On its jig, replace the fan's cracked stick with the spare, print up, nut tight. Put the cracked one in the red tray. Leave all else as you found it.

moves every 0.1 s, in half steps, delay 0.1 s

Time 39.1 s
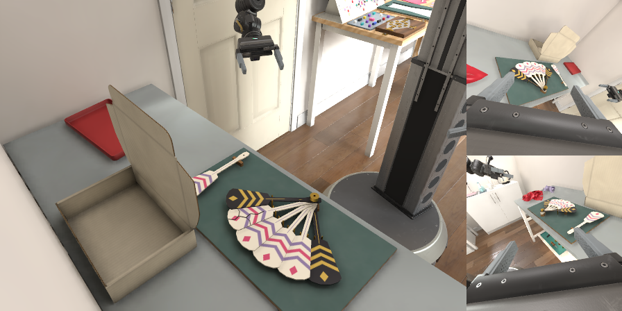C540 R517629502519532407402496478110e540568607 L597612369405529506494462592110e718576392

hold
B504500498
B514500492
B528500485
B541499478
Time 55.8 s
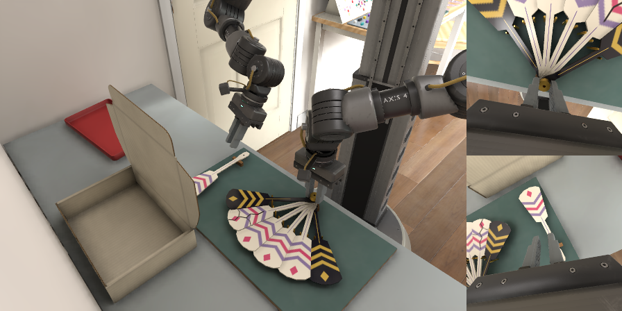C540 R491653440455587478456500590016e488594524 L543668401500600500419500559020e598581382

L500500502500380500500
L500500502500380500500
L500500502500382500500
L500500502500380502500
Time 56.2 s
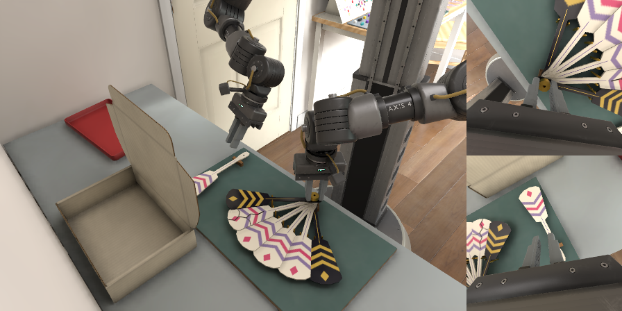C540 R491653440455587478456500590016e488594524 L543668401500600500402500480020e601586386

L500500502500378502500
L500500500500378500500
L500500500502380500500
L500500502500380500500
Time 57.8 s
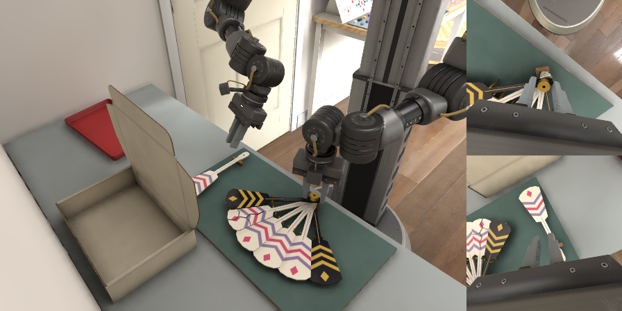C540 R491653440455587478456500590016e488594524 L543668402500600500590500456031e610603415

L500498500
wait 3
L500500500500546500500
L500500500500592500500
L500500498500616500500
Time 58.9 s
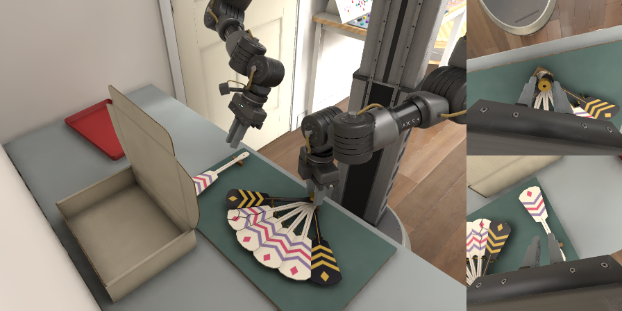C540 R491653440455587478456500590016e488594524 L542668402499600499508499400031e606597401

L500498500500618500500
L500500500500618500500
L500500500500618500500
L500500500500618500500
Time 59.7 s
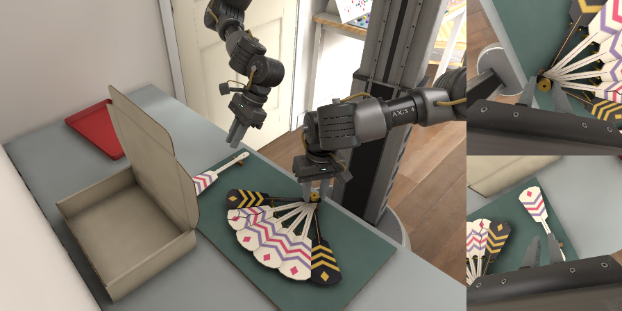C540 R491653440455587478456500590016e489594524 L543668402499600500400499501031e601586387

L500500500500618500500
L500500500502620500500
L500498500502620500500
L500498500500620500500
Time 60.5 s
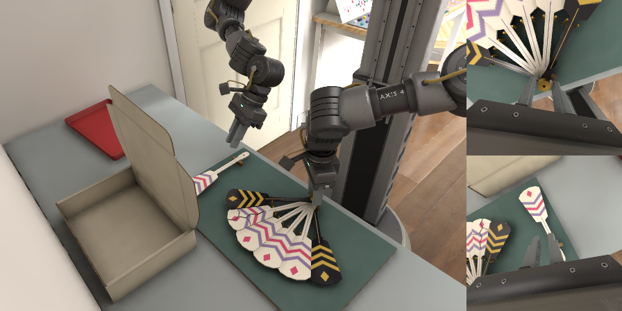C540 R491653440455587478456500590016e489594524 L542668402500600500512500599031e594574378

L500498500500618500500
L500500500500620500500
L500500500500614500500
L500500500500582500500
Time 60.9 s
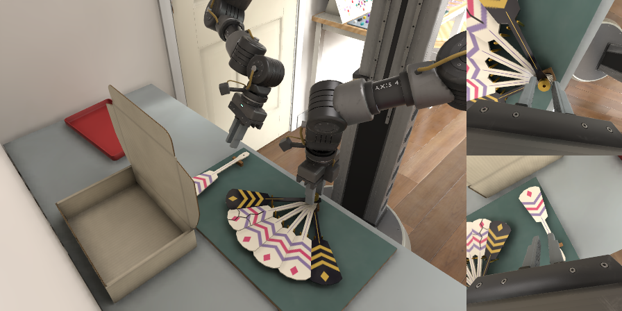C540 R491653440455587478456500590016e488594524 L543668402500600500581501559031e590569376

L500498500500544500500
L500498500500518500500
hold
hold
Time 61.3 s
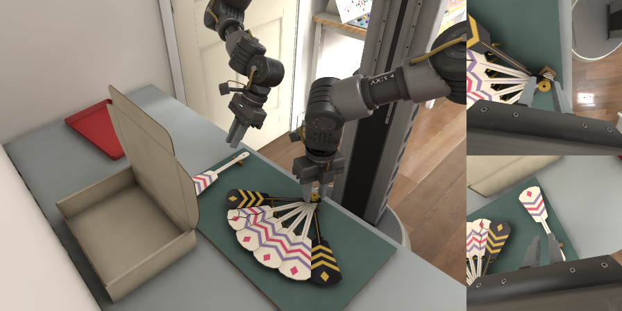C540 R491653440455587478456500590016e488594524 L542668402500600500595501532031e588567375

L500500500500500500469
hold
hold
hold
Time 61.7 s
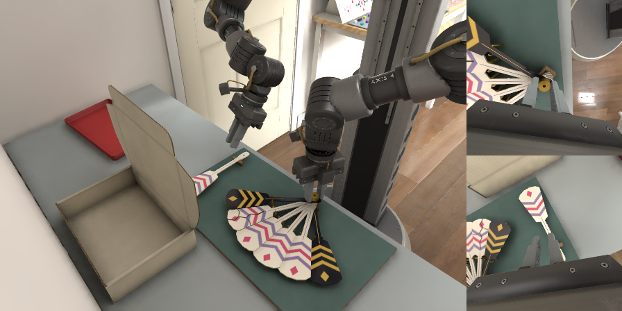C540 R491653440455587478456500590016e488594524 L542667402500600500595501532020e588567375

L500500500500492500500
L500500500500452500500
L500500500502410500500
L502500500502386500500
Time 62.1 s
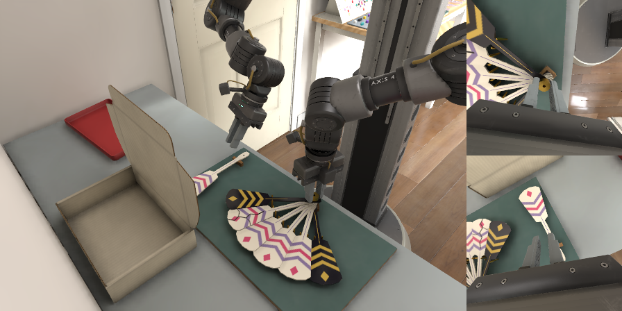C540 R491653440455587478456500590016e488594524 L542667402500600500581500559020e590569376

L502500500500382500500
L502502500500380500500
L500502500500380500500
L500502502502380500500
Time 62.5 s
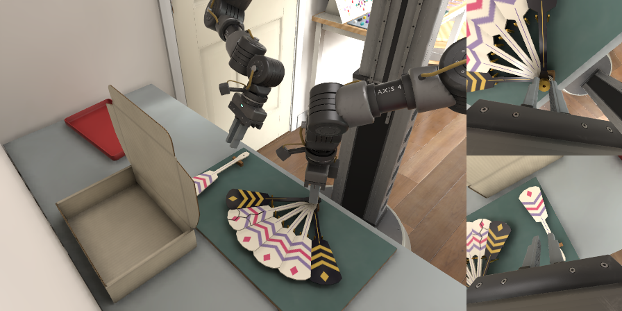C540 R491653440455587478456500590016e488594524 L542667401500600499511501599020e594575378

L500500502502380500500
L500500502502380500500
L500502502502380500500e521534524
L500502502500380500500
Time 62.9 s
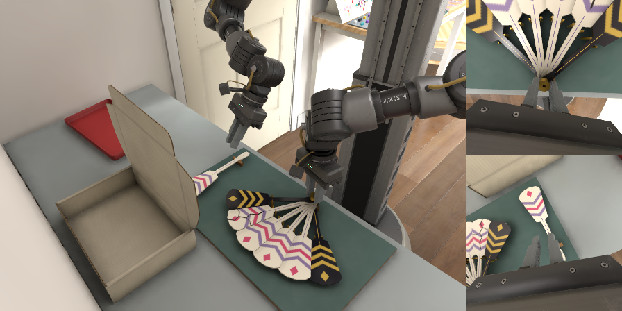C540 R491653440455587478456500590016e488594524 L542667401500600500433500574020e598581382

L500500502500380502500
L500500502500380502500
L500502502502382500500
L500502502502380500500
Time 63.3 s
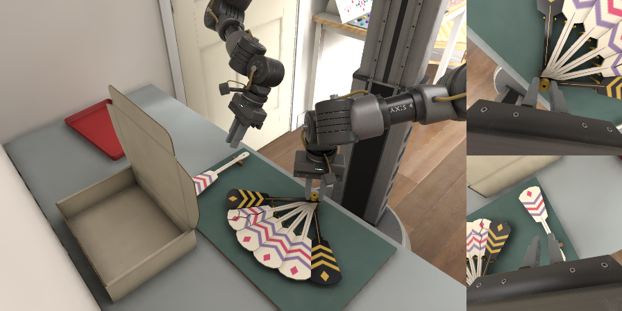C540 R491653440455587478456500590016e488594524 L543667401500600500400500500020e601587387

L500502502500380500500
L500502502500380500500
L500502502500380500500
L498502502500380502500
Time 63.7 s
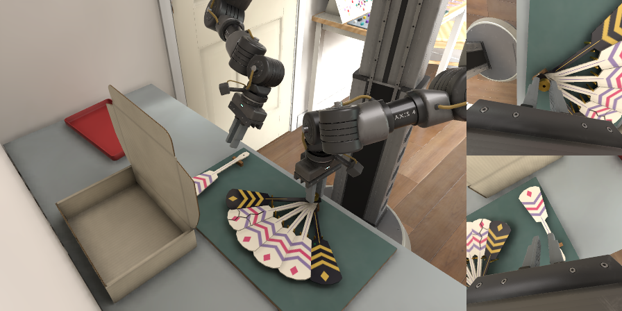C540 R491653440455587478456500590016e489594524 L543667401500600500433500426020e604592394

L498502502500380502500
L498502500500382500500
L496500500500380500500e518536570
L498502500500380502500e528544589
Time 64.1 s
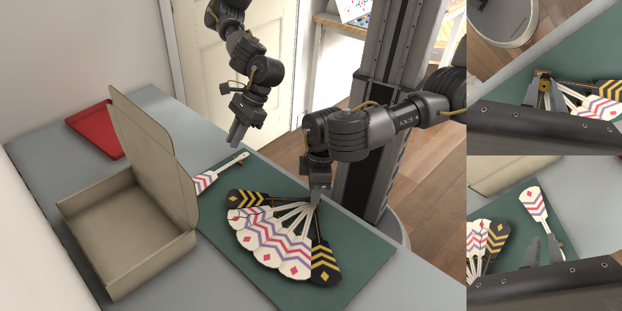C540 R491653440455587478456500590016e488594524 L543667401500600500510500400020e606597403

L500502502500378502500
L500502502500380502500
L500502502500386500500
L498502500500422500500
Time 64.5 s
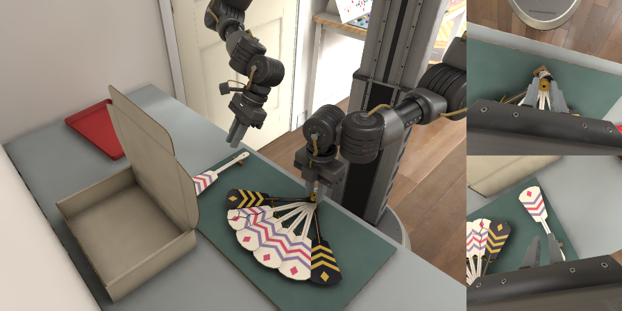C540 R491653440455587478456500590016e489594524 L543667402500600500580500440020e611604417

L500502500500460500511
L500502500500486500500
hold
hold
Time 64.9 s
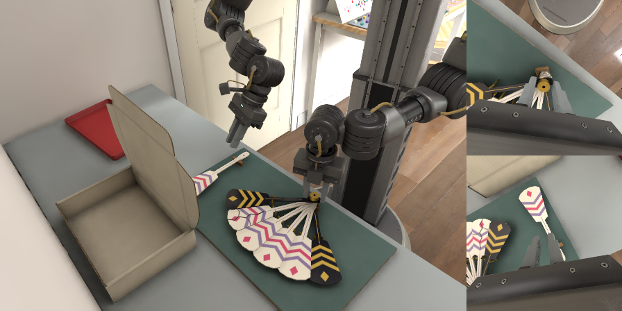C540 R491653440455587478456500590016e489594524 L543668402500600500590500456031e612604418

hold
hold
L498498500500546500500
L498500500500592500500e483486470
L498500498500618500500
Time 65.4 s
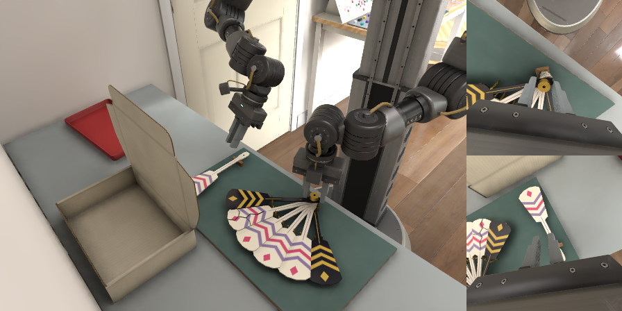C540 R491653440455587478456500590016e489594524 L543668402500600500579500439031e611603416

L500500498500620500500
L500498500502620500500
L500498500502618500500
L500500500500620498500
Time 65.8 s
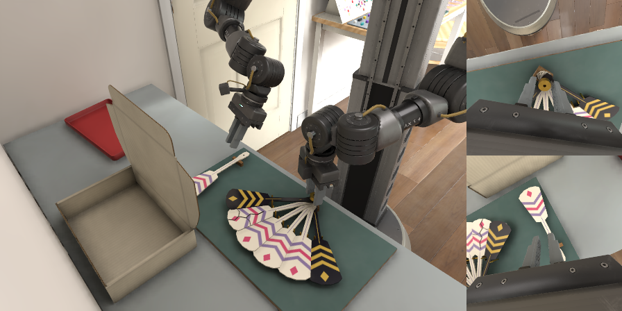C540 R491653440455587478456500590016e488594524 L542668402499600500508500400031e607599406

L500500500500618498500
L500500500500618500500
L500498500502618500500
L502498500500618500500
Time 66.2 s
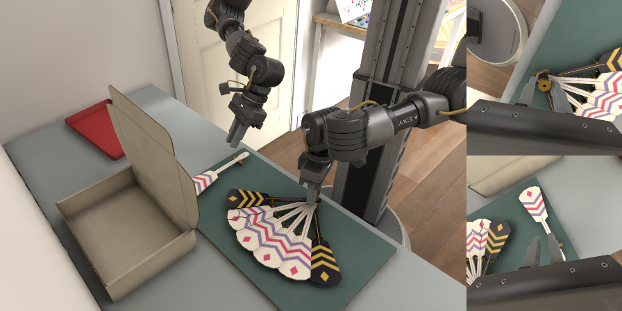C540 R491653440455587478456500590016e488594524 L542668402500600500431499427031e605594396

L500498500500618500500
L500500500500620500500
L500500500500618500500
L500500500500618500500
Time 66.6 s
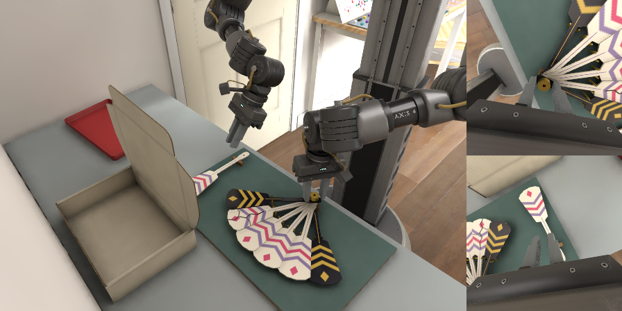C540 R491653440455587478456500590016e488594524 L542667402499600500400499502031e602588389

L500498500500620498500
L500498500500620500500e485476477
L500498500500620500500
L502500500500620500500
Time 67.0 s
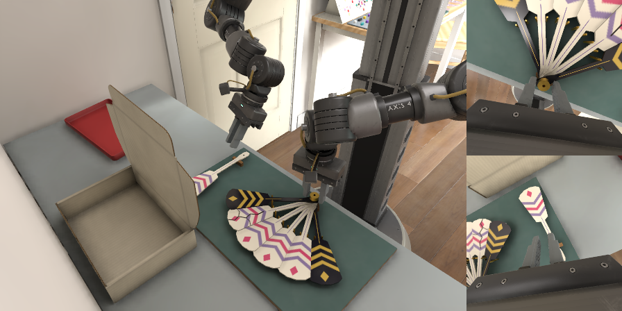C540 R491653440455587478456500590016e488594524 L543667402500600500434500575031e599583384

L500498500500620500500
L500500500500618500500
L498500500500618500500
L500500502500620498500
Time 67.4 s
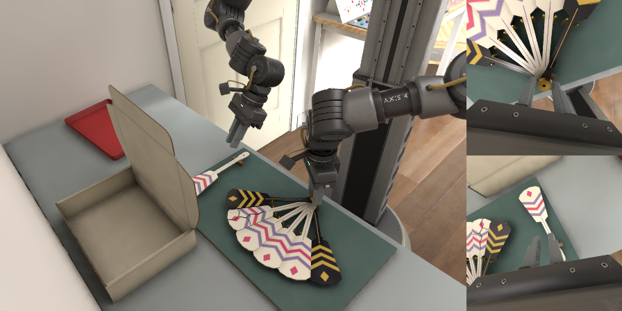C540 R491653440455587478456500590016e488594524 L543667401499600500511500599031e596577379

L500498502500620498500e481472488
L500498500500620500500
L500498498502614500500
L500500500502582500500
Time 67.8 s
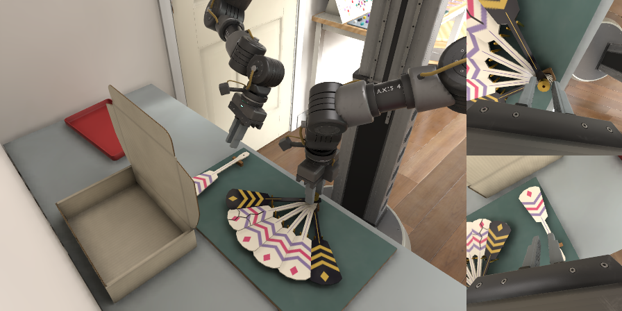C540 R491653440455587478456500590016e488594524 L542667402500600500581501559031e592571377

L500500500500546500500
L500500500500518500500
hold
hold
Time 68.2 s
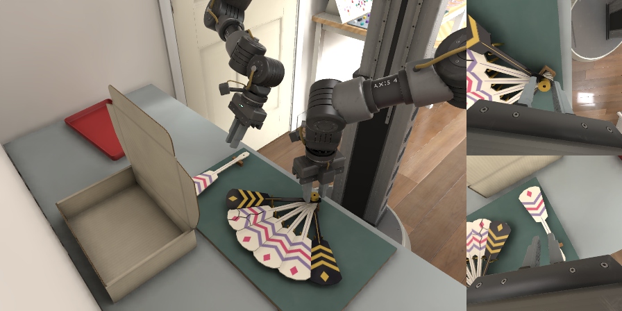C540 R491653440455587478456500590016e488594524 L542667402500600500595500532031e590570376

hold
L500500500500500500469
hold
hold
hold
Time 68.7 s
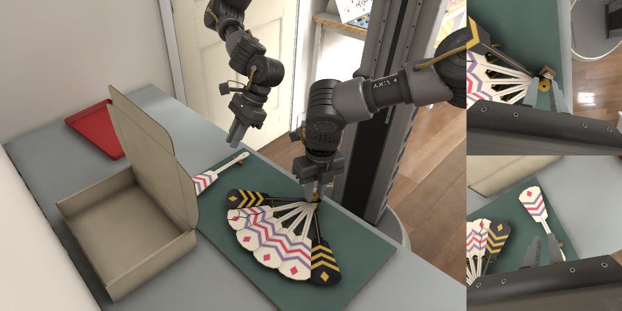C540 R491653440455587478456500590016e488594524 L542667402500600500595500532020e590570376

hold
hold
L500500500500474500500
L500500500500430500500
L500500500500396500500
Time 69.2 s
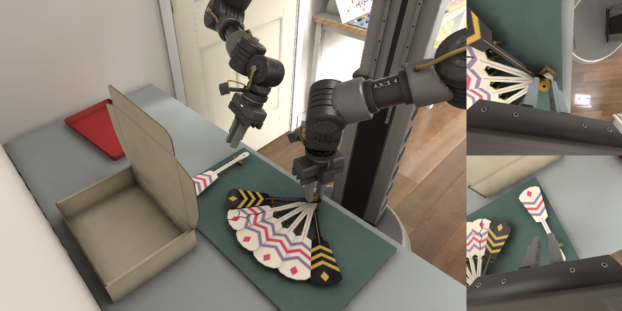C540 R491653440455587478456500590016e488594524 L542667402500600500586500551020e591571377

L500500500500382500500
L502500500500378500500
L502500500500380500500
L500500500500380500500e524536519
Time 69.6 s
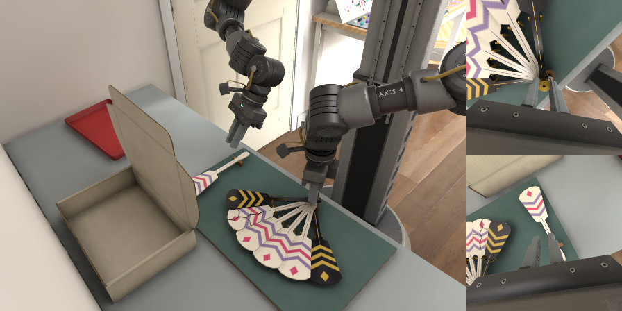C540 R491653440455587478456500590016e488594524 L542667401500600500520500598020e595577379

L500500502500382500500
L502500502500380500500
L500500502500380500500
L500500502500378500500
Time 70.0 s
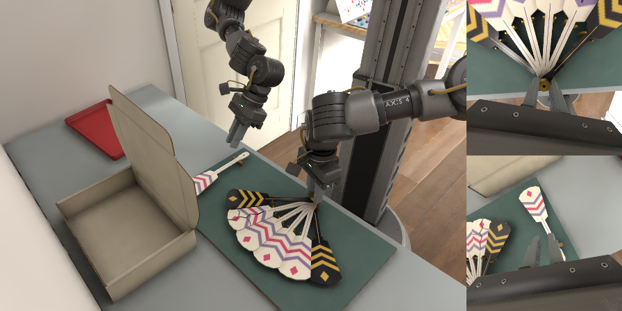C540 R491653440455587478456500590016e489594524 L542667401500600500441500581020e599583384

L500500502500380500500
L500500502500378502500
L500500502500380502500
L500500502502380502500
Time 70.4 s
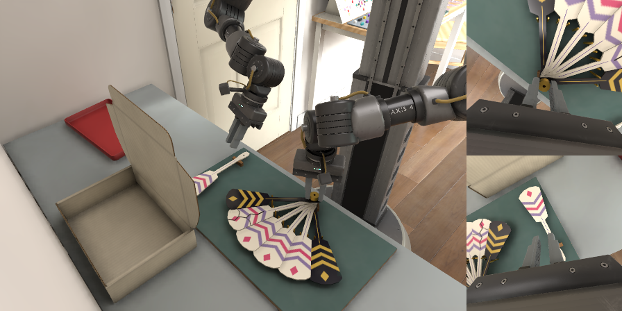C540 R491653440455587478456500590016e489594524 L543667401500600500401500510020e602589389

L498500502502380500500
L498500502500380500500e511526541
L498500502500380500500
L498500502500382502500
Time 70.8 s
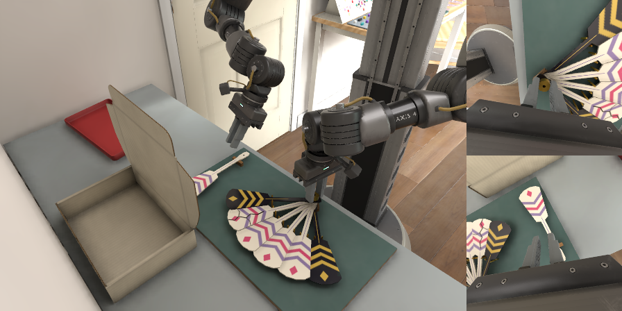C540 R491653440455587478456500590016e488593524 L543667401500600500426500433020e604594396

L498500502500382502500
L496500502500380502500e520538570
L498500500500380502500e525542586
L498500502500378502500
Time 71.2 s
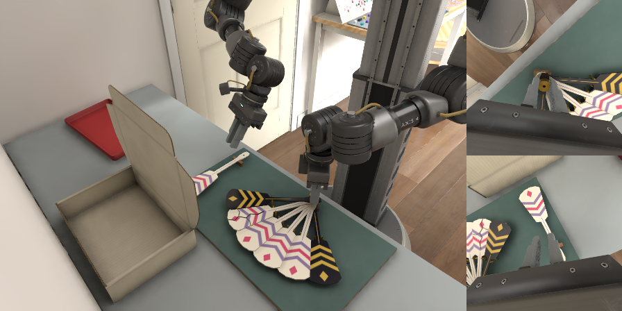C540 R491653440455587478456500590016e489594524 L543667401500600500500500400020e607600409

L498500500500380502500
L498500500500380500500
L498500500500380500500
L500500500500402502500
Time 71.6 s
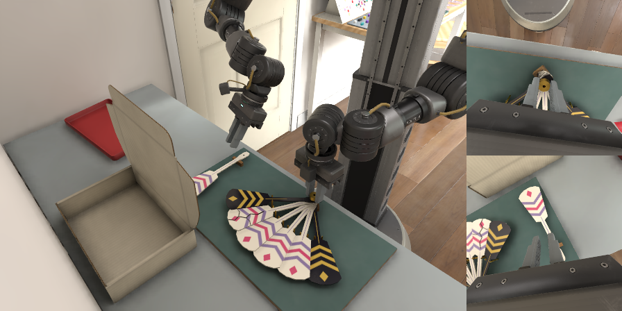C540 R491653440455587478456500590016e489594524 L543667402501600500575500433020e612604419

L500500500500442502500
L500500500500474500511
L498500500500492500500
hold
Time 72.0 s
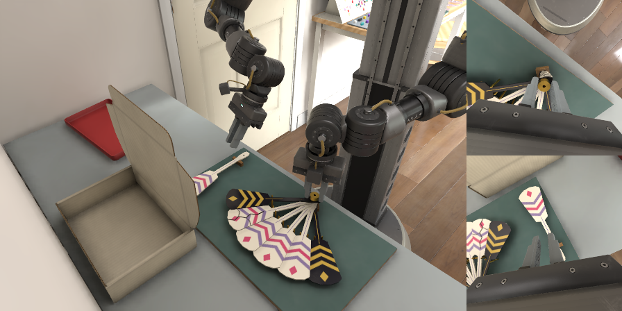C540 R491653440455587478456500590016e489594524 L543667402500600500590500456031e614605421

hold
L500500500
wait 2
L500500500500546500500
L500500500500594500500
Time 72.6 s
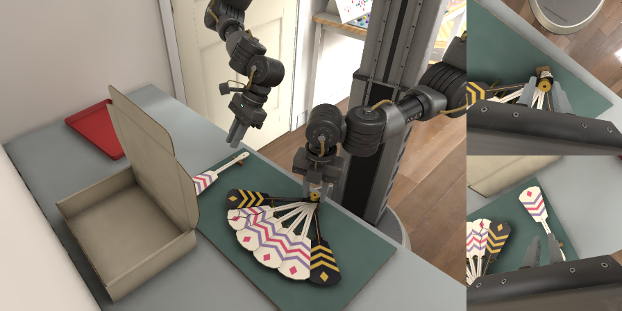C540 R491653440455587478456500590016e489594524 L542667402500600500585500447031e613605420

L500500498500618500500e478486464
L500500498500620500500
L500500498500618500500
L500500500500618498500
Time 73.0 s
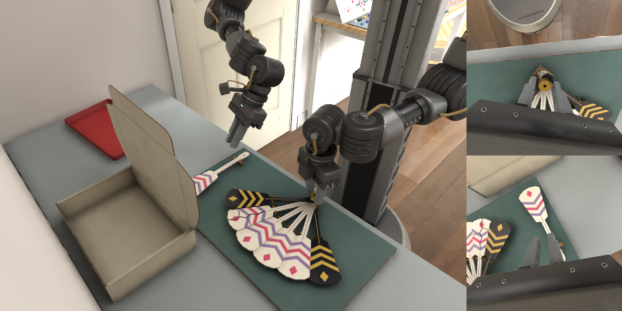C540 R491653440455587478456500590016e489594524 L542667401499600500519500402031e610602412

L500498502500620498500
L500500500500618498500
L502500500502618500500
L502500500502618500500
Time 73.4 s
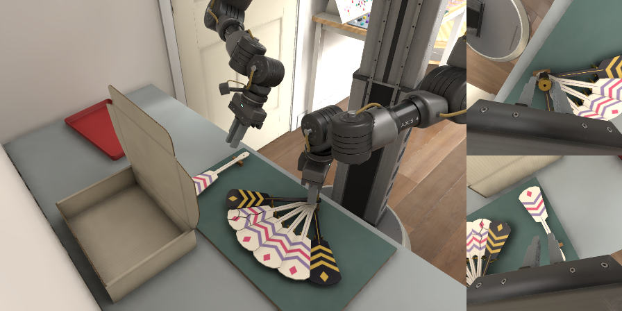C540 R491653440455587478456500590016e489594524 L542667402499600500439499421031e606597402

L502500500500618500500
L500500500500620500500
L500500500500618498500
L500498500500618498500
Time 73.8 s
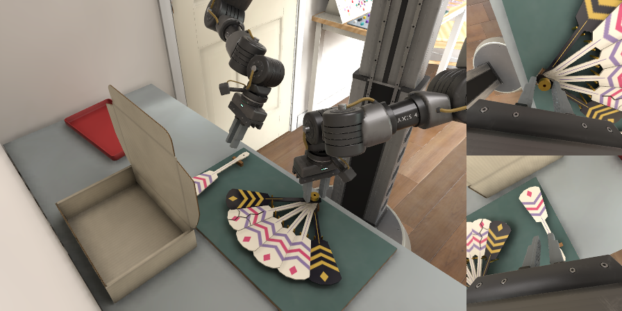C540 R491653440455587478456500590016e489594524 L543667402500600500400500491031e604592393

L500500500500618500500e489478471
L500500500502618500500
L500500500502620500500
L500498498500620500500
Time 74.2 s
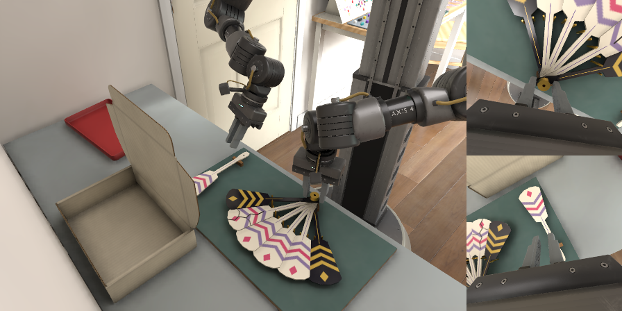C540 R491653440455587478456500590016e489594524 L543667402500600500426500568031e601587387

L500498500500620500500
L500498500500620500500
L500498500500620500500
L500500500500620500500e488476483
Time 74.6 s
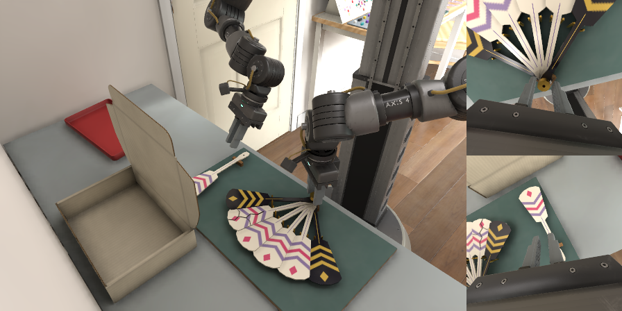C540 R491653440455587478456500590016e489594524 L543667401500600500501500600031e598581382

L500500500500620500500
L500500502502620500500
L500498502502620500500
L500498500500612500500
